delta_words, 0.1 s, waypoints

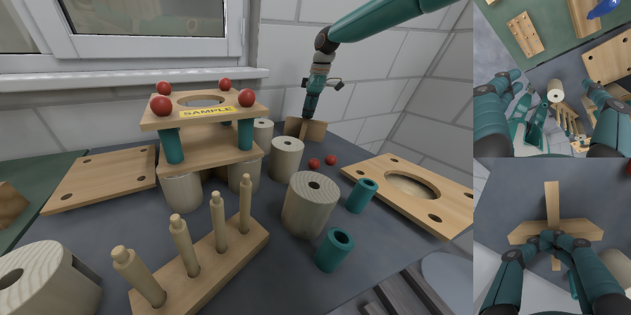R 271 212 589, -1 100 1, -44 1 -90, 0, tips 0 -7 139, 12 -9 140, -12 -9 141. L -416 6 63, 0 100 1, 15 -1 99, 96, tips 0 57 146, 12 -56 147, -12 -55 147. Base. Head -46 34. Camera 302, 0 56 83, 100 0 0

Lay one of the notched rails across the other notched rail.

R right 1 down 7 tipnear 1 open 58t500438504i500513506m500513506 L away 2 tipaway 0t500500500i500500500m500499500 B500500500 E504500
